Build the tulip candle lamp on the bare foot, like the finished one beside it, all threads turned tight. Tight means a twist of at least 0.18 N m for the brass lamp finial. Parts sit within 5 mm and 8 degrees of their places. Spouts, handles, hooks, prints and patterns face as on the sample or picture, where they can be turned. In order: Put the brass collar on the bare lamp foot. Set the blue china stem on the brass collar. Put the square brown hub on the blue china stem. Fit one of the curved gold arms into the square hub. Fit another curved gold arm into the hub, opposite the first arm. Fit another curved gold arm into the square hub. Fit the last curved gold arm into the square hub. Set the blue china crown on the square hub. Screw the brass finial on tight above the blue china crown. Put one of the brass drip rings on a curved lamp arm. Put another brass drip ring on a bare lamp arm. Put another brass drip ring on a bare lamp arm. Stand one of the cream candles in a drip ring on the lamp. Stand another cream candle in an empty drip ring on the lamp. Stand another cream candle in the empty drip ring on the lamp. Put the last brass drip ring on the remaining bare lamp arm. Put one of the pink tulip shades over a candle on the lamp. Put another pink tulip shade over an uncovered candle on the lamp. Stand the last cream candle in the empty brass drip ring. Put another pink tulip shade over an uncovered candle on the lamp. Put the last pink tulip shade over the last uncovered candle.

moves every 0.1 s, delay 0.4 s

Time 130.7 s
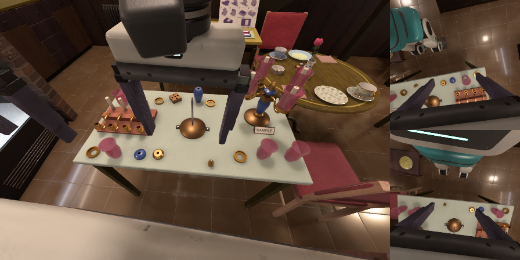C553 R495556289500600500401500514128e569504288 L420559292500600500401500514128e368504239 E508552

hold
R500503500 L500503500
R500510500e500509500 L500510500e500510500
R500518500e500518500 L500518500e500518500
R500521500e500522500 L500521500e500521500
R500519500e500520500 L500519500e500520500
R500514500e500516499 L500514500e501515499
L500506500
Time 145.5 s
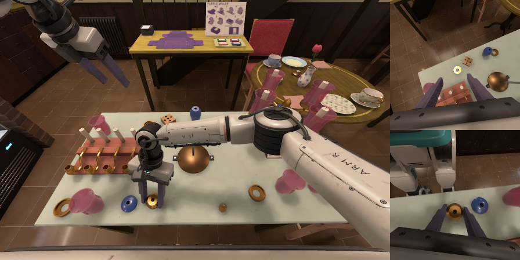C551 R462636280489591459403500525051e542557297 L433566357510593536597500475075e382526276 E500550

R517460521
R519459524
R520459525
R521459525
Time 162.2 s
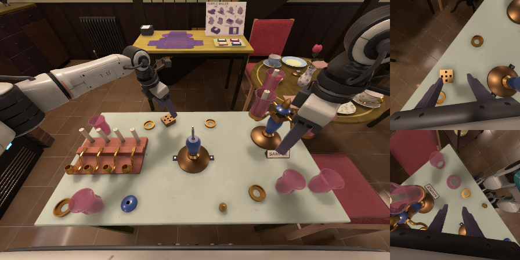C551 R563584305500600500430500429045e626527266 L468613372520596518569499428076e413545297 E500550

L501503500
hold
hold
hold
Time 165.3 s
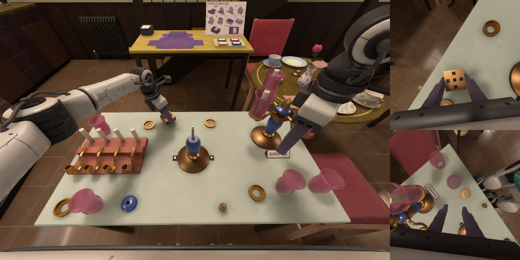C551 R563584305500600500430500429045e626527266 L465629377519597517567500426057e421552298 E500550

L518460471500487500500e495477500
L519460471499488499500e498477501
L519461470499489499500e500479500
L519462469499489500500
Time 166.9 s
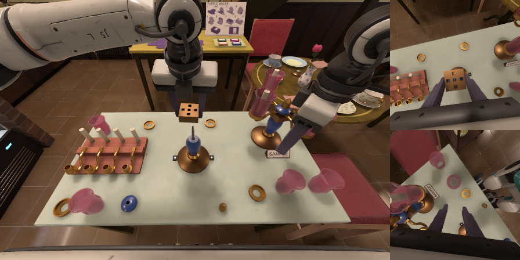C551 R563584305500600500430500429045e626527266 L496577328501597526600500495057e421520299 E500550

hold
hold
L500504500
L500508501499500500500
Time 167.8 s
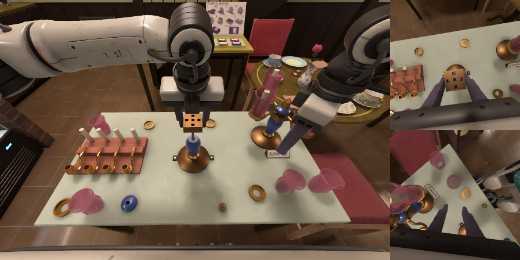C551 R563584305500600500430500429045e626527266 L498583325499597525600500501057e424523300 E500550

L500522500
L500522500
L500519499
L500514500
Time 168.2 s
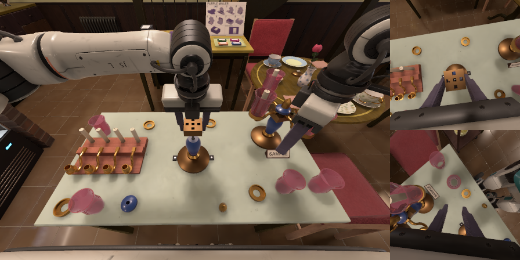C551 R563584305500600500430500429045e626527266 L498588325500597525600500501057e424526300 E500550

L500510500500500500513
L500505500
hold
hold
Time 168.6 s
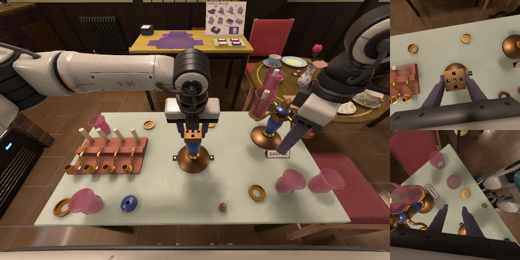C551 R563584305500600500430500429045e626527266 L498598325499597525600500501057e423531301 E500550

hold
hold
hold
hold
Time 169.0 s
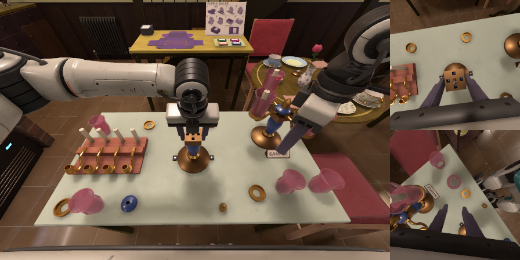C551 R563584305500600500430500429045e626527266 L498601325499597525600500501070e424532301 E500550

L500490500
L500479500
L499464499499500500500
L498453499497500500500
L492454500497500500500
L485465500497500500460
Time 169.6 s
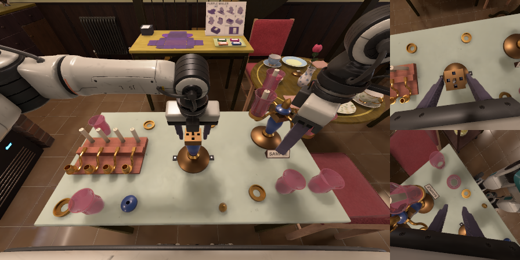C551 R563584305500600500430500429045e626527266 L498598325500597525600500501070e424532301 E500550

L474483501496499500460
L463499501495499500460
L455511501496500500500e460507487
L450518502497500500467
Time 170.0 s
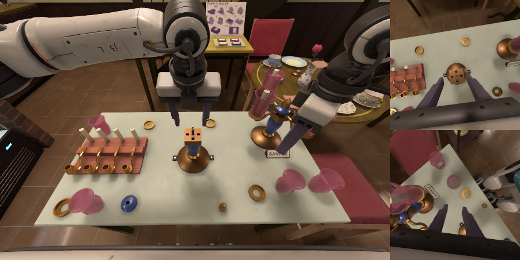C551 R563584305500600500430500429045e626527266 L495579325500598522600500501070e422523300 E500550

L448521502497500500500
L448522502497500501500
L449523502498500501500
L450523503498500500500
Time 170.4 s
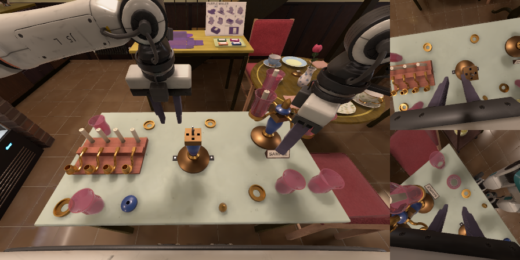C551 R563584305500600500430500429045e626527266 L479580325500599516600500501028e409523295 E500550

L450522502497500500500
L450523502497500501500
L449523502497500501500
L449523503497500500500
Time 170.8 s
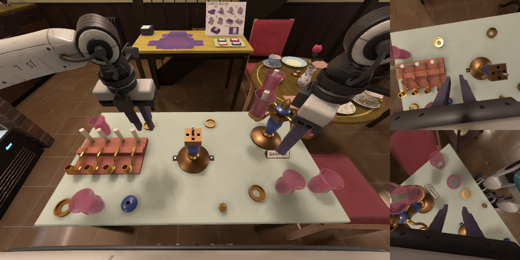C551 R563584305500600500430500429045e626527266 L456590326500599513600500501027e391530285 E500550

L449523502497500500500
L450523502497500500500e486503479
L450522502497500501500
L452521502497500501500
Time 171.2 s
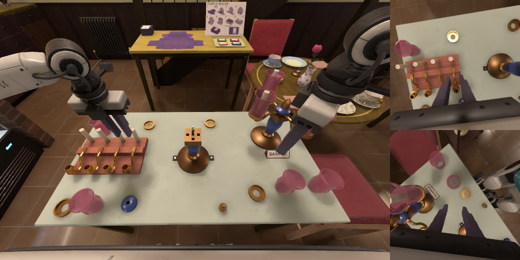C551 R563584305500600500430500429045e626527266 L434600327500600508600500501027e379535273 E500550

L458520501497500500500
L467517502
L481514501499499501500
L493511500
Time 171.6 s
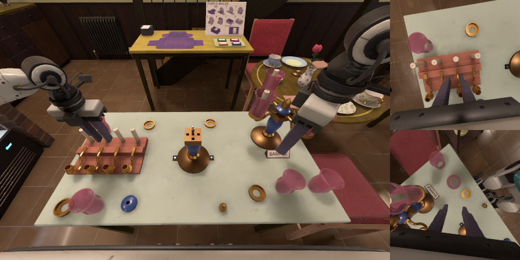C551 R563584305500600500430500429045e626527266 L412609328500600503600500501027e372537263 E500550

L499507500
L500503500500500500500
hold
hold
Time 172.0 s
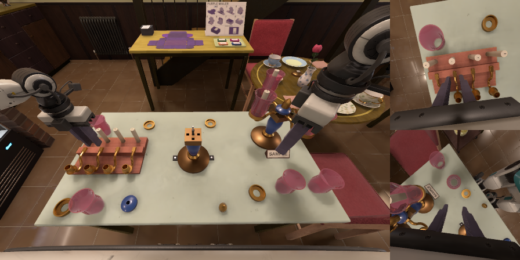C551 R563584305500600500430500429045e626527266 L400617328500600500600500502027e370539259 E500550

L501506501
L501513501
L500519500
L499521500
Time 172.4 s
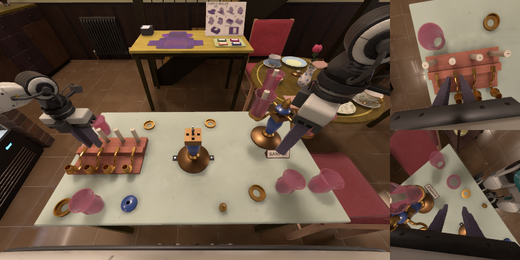C551 R563584305500600500430500429045e626527266 L400618328500600500600500502027e370540259 E500550

L500517500
L500512500
L500505500
hold
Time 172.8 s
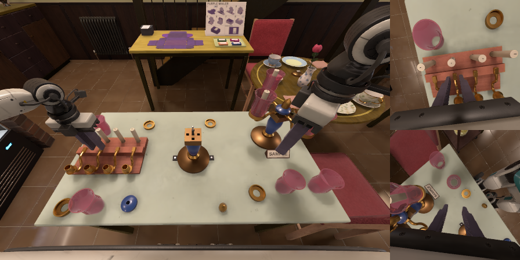C551 R563584305500600500430500429045e626527266 L400624328500600500600500502027e371542260 E500550

L500500500500500500473
hold
hold
hold
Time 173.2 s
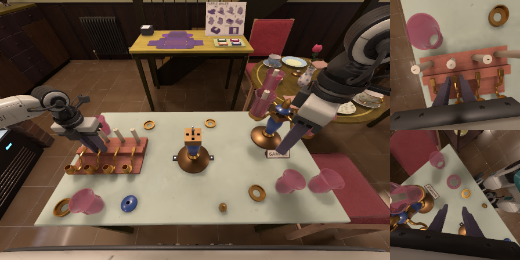C551 R563584305500600500430500429045e626527266 L400628328500600500600500502027e371543261 E500550

hold
hold
hold
hold
hold
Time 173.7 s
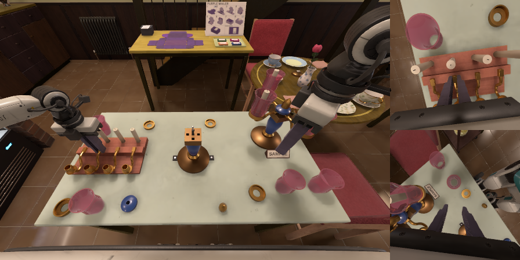C551 R563584305500600500430500429045e626527266 L400628328500600500600500502013e371543261 E500550

hold
L500491500
L500482500500501500500
L500475500500505500500
L500474500500510500500
L501476500500514500500
L502479500500517500500
L506482500499518500500e501492503
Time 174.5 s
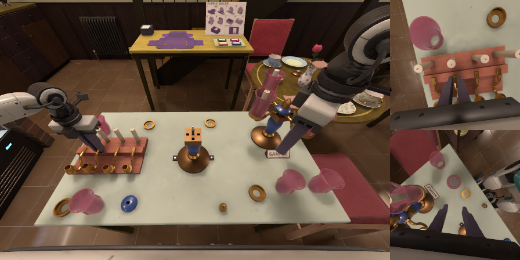C551 R563584305500600500430500429045e626527266 L400625328500600500600500501013e371542260 E500550

L510484500499519500500
L515486500500519500500
L519487501500518500500
L523488501500518500500
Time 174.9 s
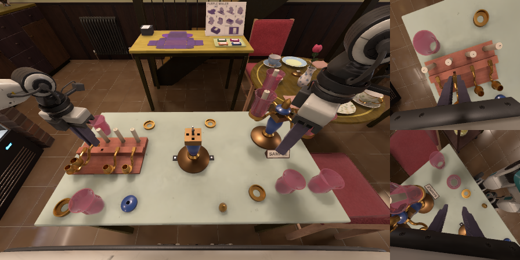C551 R563584305500600500430500429045e626527266 L401615328500600501598500481013e370539259 E500550

L525490501499518500500
L524491500499519500500
L523491500500519500500
L523491500500518500500
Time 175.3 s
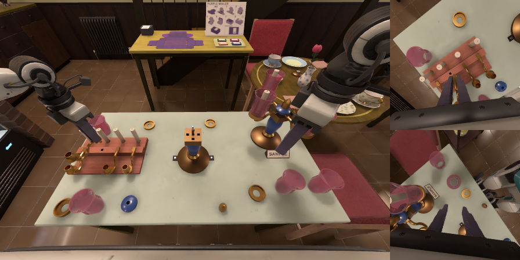C551 R563584305500600500430500429045e626527266 L407608328500600500589500454013e371537262 E500550

L524491501500519500500
L523491501500519499500
L523492500500518500500
L523492500500518500500
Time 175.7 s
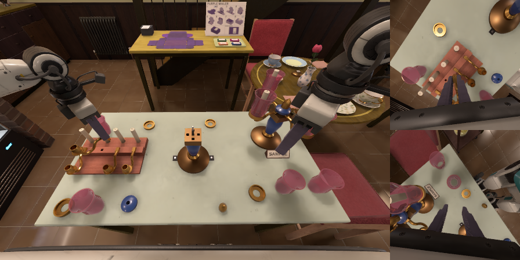C551 R563584305500600500430500429045e626527266 L417604328500600500573500431013e374537267 E500550

Re500500500 L523491501500519500500e511493513
L523491501500519500500
L523491500500519500500
L523491500499519500500
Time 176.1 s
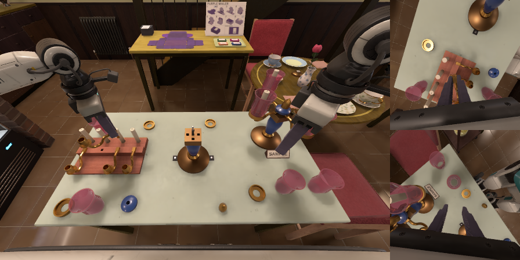C551 R563584305500600500430500429045e626527266 L427600329500600500550500414013e378536272 E500550

L523491501500518500500
L523491501500518500500
L523491500500519500500
L526490500500518500500
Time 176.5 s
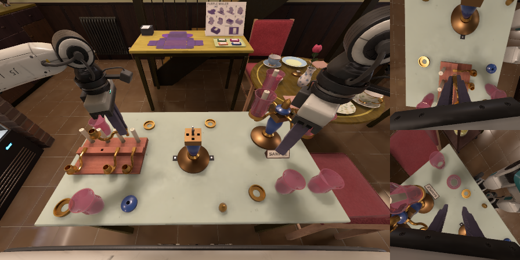C551 R563584305500600500430500429045e626527266 L437597329500600500523500403013e383533277 E500550

L529489501500518500500
L531488501500518500500
L533488501500518500500
L533489501500518500500
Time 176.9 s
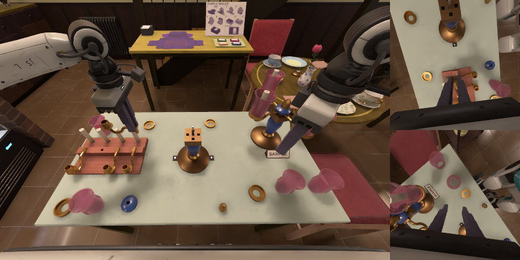C551 R563584305500600500430500429045e626527266 L448593329500600500495500400013e389532283 E500550

L532490501500519500500
L530490501500519500500
L528491500501518500500
L525493500501518499500
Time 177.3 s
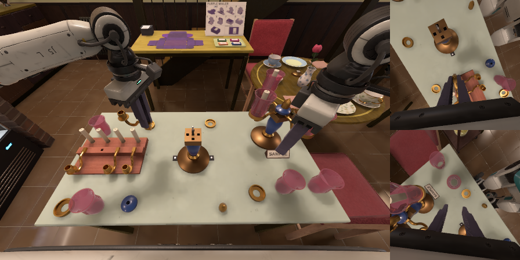C551 R563584305500600500430500429045e626527266 L461588330500600500468500405013e398530290 E500550

L523494501500519499500
L521495501500519500500
L520495500500518501500
L518496500500518500500
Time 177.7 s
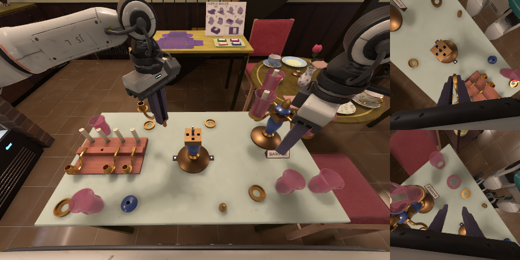C551 R563584305500600500430500429045e626527266 L474584330500600500443500418013e409528296 E500550

L516498500501519500500
L513500501501519500500
L512500501500518500500
L512502501500518500500
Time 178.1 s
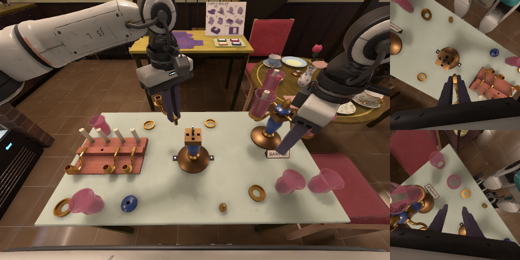C551 R563584305500600500430500429045e626527266 L484581330500600500422500438013e417527299 E500550

L513504500500519500500
L515507500500518500500
L517510500501517500500
L512511500501514500500
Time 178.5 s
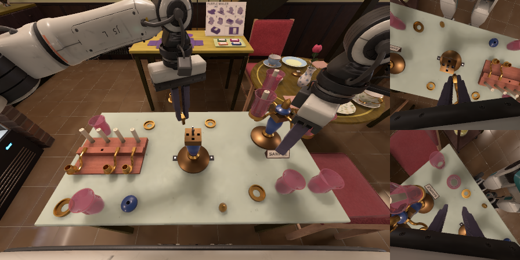C551 R563584305500600500430500429045e626527266 L489581330500600500409500459013e423526300 E500550

L505510500500510500500
L501507501
hold
L500501500
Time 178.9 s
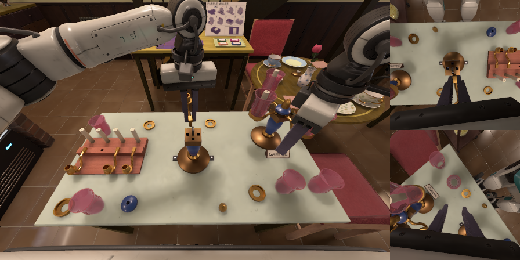C551 R563584305500600500430500429045e626527266 L497584330500600500401500489013e428528301 E500550

hold
L500500500500501500500
L500499500
hold
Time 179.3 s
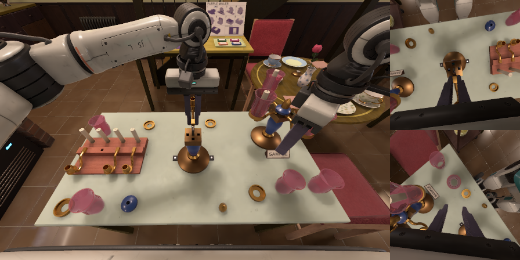C551 R563584305500600500430500429045e626527266 L498587331500600500400500498013e430530302 E500550

hold
L500502500501500500500
L500504500
L500506500501500500500
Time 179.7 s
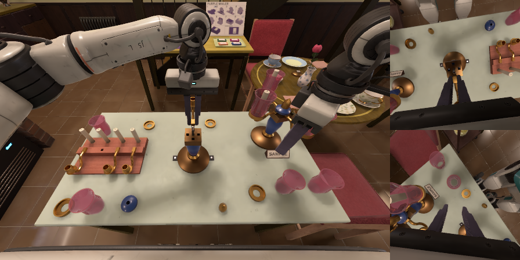C551 R563584305500600500430500429045e626527266 L498587331500600500400500499013e429530302 E500550

L500505501
L500505501
L500505500
L500506500
L500506500
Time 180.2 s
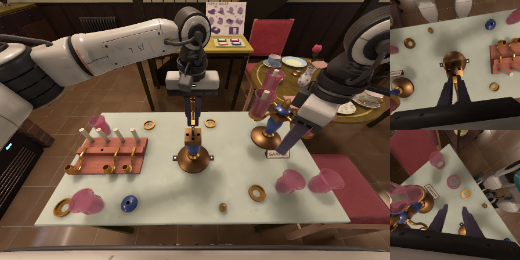C551 R563584305500600500430500429045e626527266 L498589331500600501400500499013e429530302 E500550

L500506500
L500505500
L500505500
L500505500
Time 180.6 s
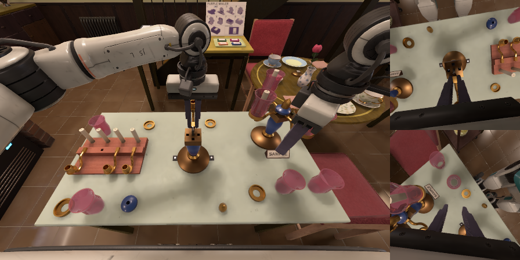C551 R563584305500600500430500429045e626527266 L498591331500600501400500499013e429532302 E500550

L500505500
L500504500500500500510
L500502500500500500509
hold
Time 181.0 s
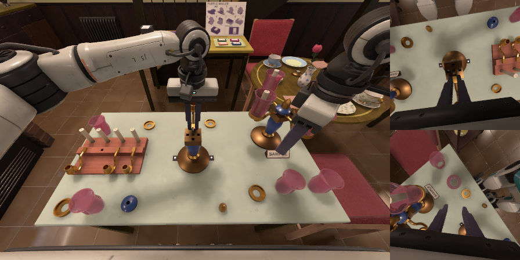C551 R563584305500600500430500429045e626527266 L498594331500600501400500499013e429533302 E500550

hold
hold
hold
hold
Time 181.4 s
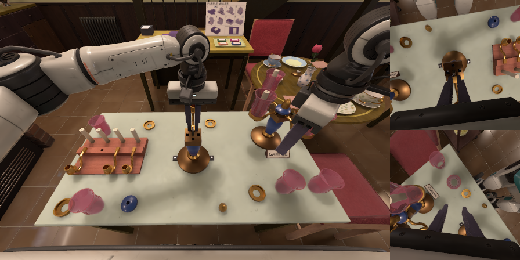C551 R563584305500600500430500429045e626527266 L498596331500600501400500499013e429534302 E500550

hold
L500492500
L499482500
L495471500
L488467500500500500505
L480475499
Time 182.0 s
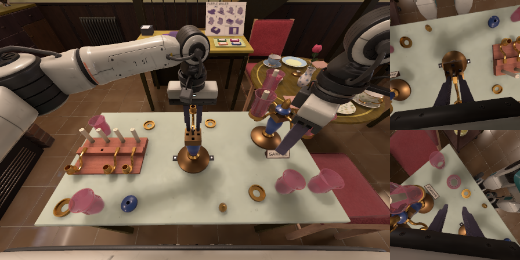C551 R563584305500600500430500429045e626527266 L498596331500600501400500499022e429534302 E500550

L472488499
L463504499e467502492
L457517499499500500500e461507489
L454524498
